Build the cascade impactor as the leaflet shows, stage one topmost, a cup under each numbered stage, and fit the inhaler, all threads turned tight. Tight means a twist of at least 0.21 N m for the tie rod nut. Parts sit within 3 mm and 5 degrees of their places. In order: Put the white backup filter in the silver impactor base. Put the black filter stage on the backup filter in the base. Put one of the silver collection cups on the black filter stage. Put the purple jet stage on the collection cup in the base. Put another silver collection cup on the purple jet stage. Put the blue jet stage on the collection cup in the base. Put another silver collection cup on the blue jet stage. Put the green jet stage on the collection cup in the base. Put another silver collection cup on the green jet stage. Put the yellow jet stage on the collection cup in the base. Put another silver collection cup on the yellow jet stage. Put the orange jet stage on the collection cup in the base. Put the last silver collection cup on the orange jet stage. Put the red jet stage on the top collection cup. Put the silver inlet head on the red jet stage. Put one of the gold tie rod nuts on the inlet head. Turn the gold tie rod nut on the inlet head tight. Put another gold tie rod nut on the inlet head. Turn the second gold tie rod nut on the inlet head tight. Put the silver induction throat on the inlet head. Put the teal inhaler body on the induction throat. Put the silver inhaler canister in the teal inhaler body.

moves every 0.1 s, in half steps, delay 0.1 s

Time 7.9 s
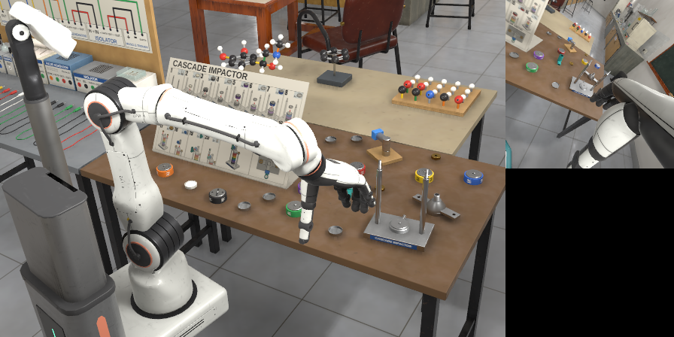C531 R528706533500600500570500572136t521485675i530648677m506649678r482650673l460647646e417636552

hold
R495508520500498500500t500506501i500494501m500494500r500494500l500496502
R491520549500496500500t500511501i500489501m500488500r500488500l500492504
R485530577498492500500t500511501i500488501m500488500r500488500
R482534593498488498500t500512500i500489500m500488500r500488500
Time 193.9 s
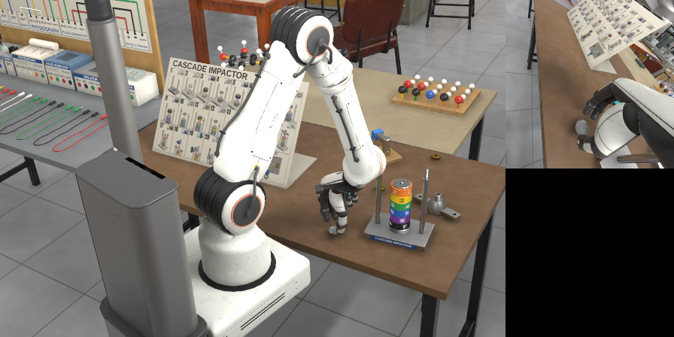C531 R541762602500600500473500596044t521534677i534598679m509599678r486557594l470556584e519604546

R500522498500502500500t500513499i500486499m500488500
R498510498t500512500i500488500m500488500
R498502498500500500500t501500500i499499500m500501500
Rt501505498i498499498m500501498r500500498l500500498
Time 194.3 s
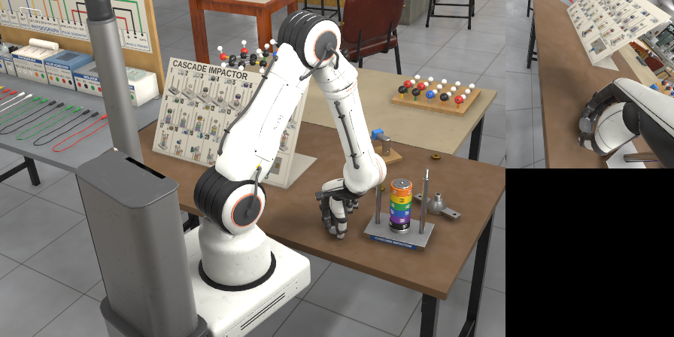C531 R541764602500600500474500597031t520538678i535591680m509591679r486557594l470556584e521606547

Ri498499498r500500496l501500496
Rt502509498i499494499m500496499r500500496
Rr500500496l501501496
Rr500500496l501501496
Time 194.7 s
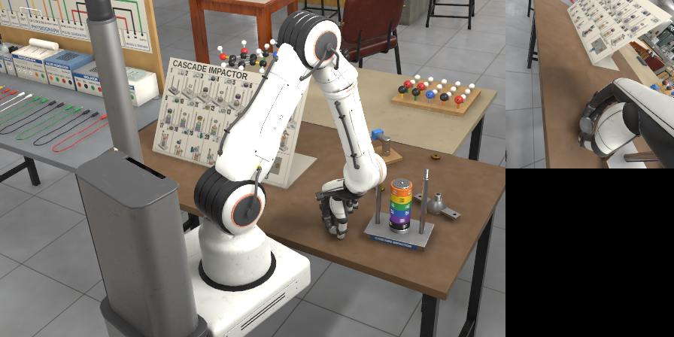C531 R541765602500600500474500597032t521538677i534591679m509592678r486557589l470556580e521606547

hold
Rr500501496l500501497
hold
R498498498
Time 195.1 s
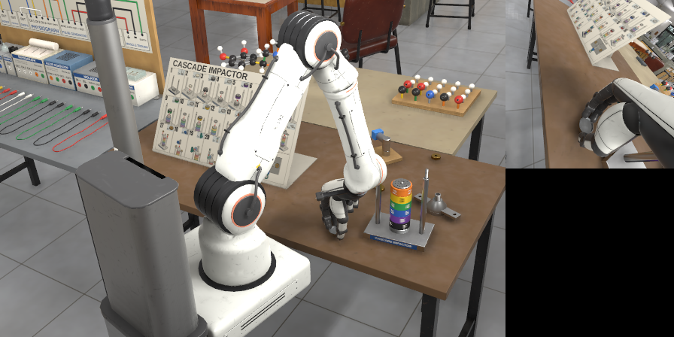C531 R541765602500600500474500597032t521538677i534591679m509592678r486558585l470557576e521606547

R498478498r499502498l500501499
R500450498t501507499i499495499m500498500
R504418498r499501499
R508398497m500498499r500500501l501499501
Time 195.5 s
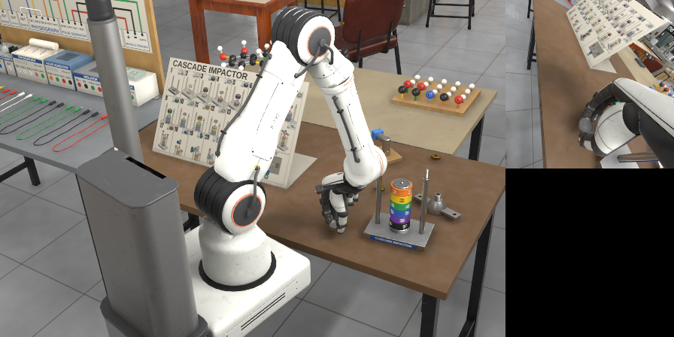C531 R541755602500600500474500596032t521538677i534591679m509592679r486559583l469558575e515600542

R514386495
R521390491t501508499m500497499
R529394490i499495498r500501499l500500499
R539394489
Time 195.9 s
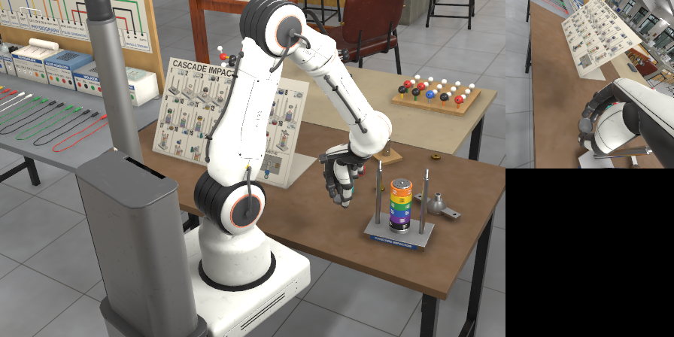C531 R546731600501600501474500597032t521538677i534591679m509592678r486559584l470557576e501591530

R551400485r500501498
R563406482
R573420481498502502500
R583434484498504502500
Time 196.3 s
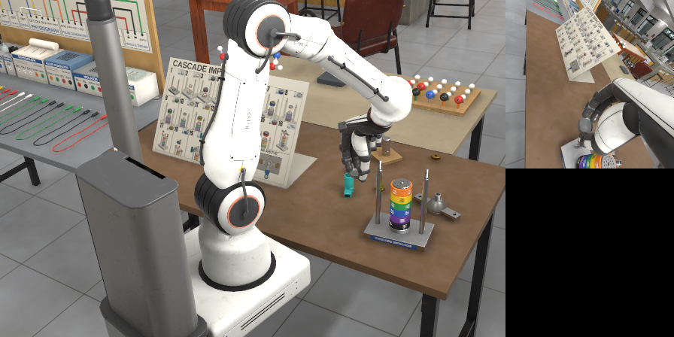C531 R558711597500600501474499597032t521538677i534591678m509592678r486560583l469558575e497589525

R593458486498504502500
R595488492498504500500
R584522500498506500500
R568546507
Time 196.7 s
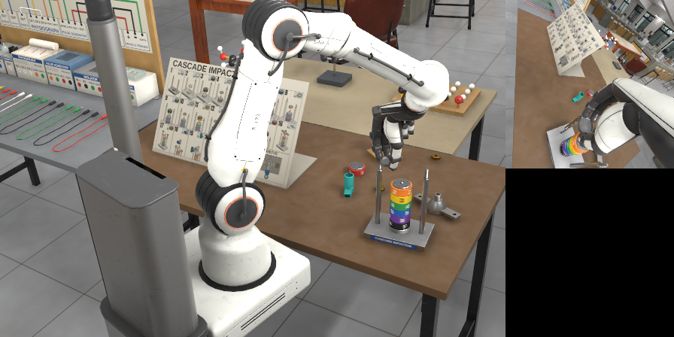C531 R580709596499600500478500598032t521538677i534591678m509592678r486560583l469558575e508593528

R544558507500504498500
R520554503
R504532500
hold
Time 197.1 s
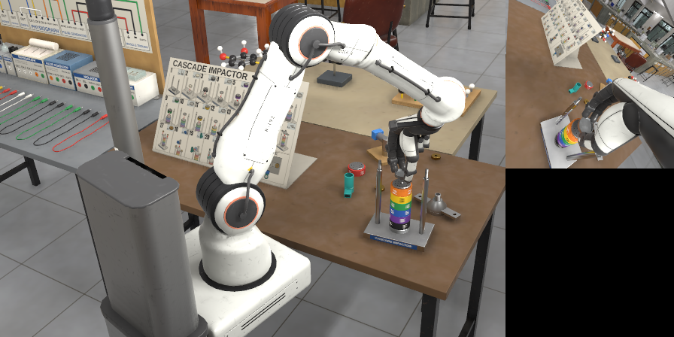C531 R584719596499600499479500598032t521538677i534591678m509592678r486560583l469558575e517598531

hold
Rt501507498i499496499m500498499
R498500498r500500501l501500501
R498506500r500499502l501500502
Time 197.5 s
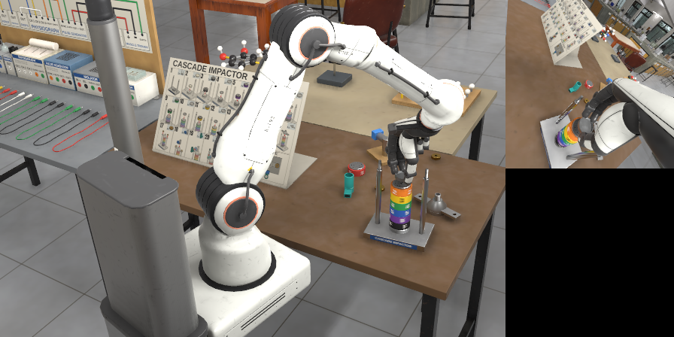C531 R584719597500600500479500598032t521538677i534591678m509592678r486560583l469558575e517598531

R498510500500498498500
R498510500
R498508500
R498506498
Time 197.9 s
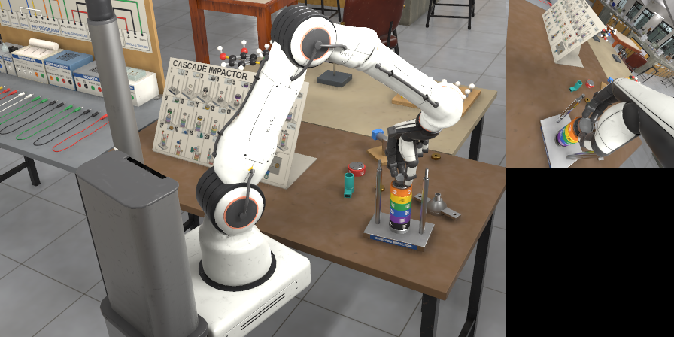C531 R584721597501600500478500598032t521538677i534591678m509592678r486559585l470557577e518598532

R498504498
R498502498
hold
hold
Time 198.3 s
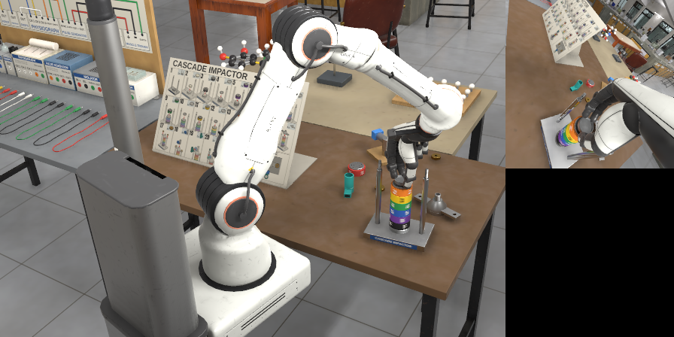C531 R584722597501600500479500598032t521538677i534591678m509592678r486559585l470557577e518599532

R498496498t501505499i500497499m500499499
Rt500502500i500499500m500499500
R498496500t500499500i500501500m500501500
R498492500t500499500m500501500
R498474502t500498500i500502500m500502500
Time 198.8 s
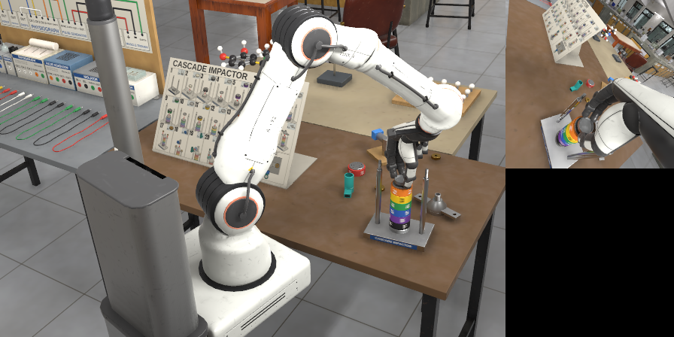C531 R584721597501600500479500598034t521537677i534592679m509593678r486559585l470557577e517598532

R497458508500502500500t500501500i500499500m500499500
R492464532500504500500t500498500i500504500m500503500r500499503l500499502
R484486559500508502500t501493500i500509500m500509500l501498504
R480506585500510502500t501487500i500515500m500514500r499501505l500499506
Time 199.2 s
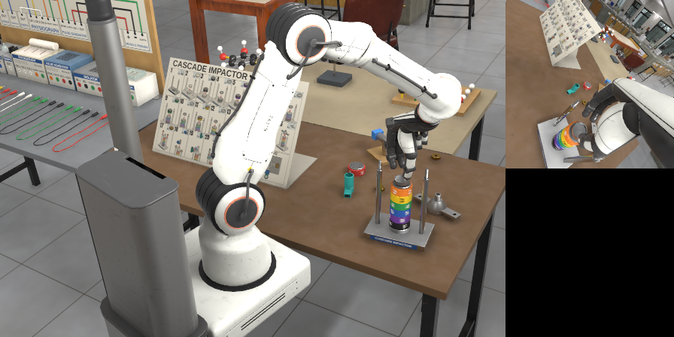C531 R583715602500600500481500598037t520536677i534594678m509594678r486558586l469557578e515597533

R479518599500510498500t501490500m500512500r499501504l500499505
R477526601500508498500r500500503l500500503
R475534601502508498500r500499502l501500502
R477540599504510498500r500499502l501500501
